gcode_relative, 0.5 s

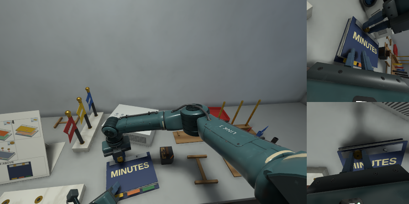R 491 -15 49, 1 1 -100, -4 -100 -1, 24. L 376 26 50, 68 -46 -57, -5 -81 59, 19. Base. Head -22 34. Camera 111 -33 603, 77 -31 -56, -37 -93 0

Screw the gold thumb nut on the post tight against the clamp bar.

T1 G91 G1 X0.1 Y-0.3 Z-0.1 A-0.1 B0.4 C-56.3 S0.3
T2 G91 G1 X0.0 Y0.0 Z0.0 A0.0 B0.0 C0.0 S20.6
